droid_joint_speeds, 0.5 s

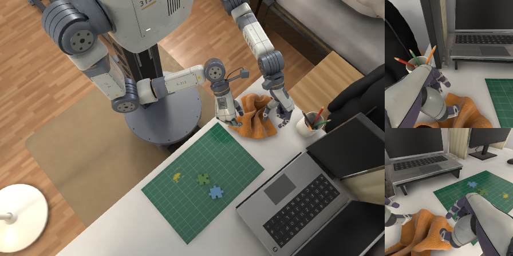R joints 7 -2 -61 98 -41 -88 120, 435 79 83, 44 36 -82, 64 -77 0, 13, tips 16 26 123, 16 64 123, 6 43 73, -10 41 65, -21 40 59. L joints 0 24 -18 108 15 -53 58, 524 165 87, 19 -50 -84, -93 -36 0, 27, tips 15 -17 124, 15 -76 125, 6 -44 74, -10 -40 66, -21 -39 60. Torso joints 729. Base. Camera 581 -301 1092, -23 21 -95, 66 75 1

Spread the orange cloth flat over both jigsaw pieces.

[0.08, 0.05, -0.12, -0.10, 0.08, 0.00, 0.16, 0.76, -0.003, -0.032, 0.006, -0.005, 0.035, 0.007, 0.000, 0.000, 0.006, 0.000, 0.000, 0.005, 0.000, 0.000, 0.002, -0.02, -0.02, -0.01, -0.09, -0.02, 0.11, -0.01, 0.71, 0.000, 0.000, 0.000, 0.000, 0.000, 0.000, 0.000, 0.000, 0.000, 0.000, 0.000, 0.000, 0.000, 0.000, 0.000, 0.000, 0.000, 0.000, 0.000]
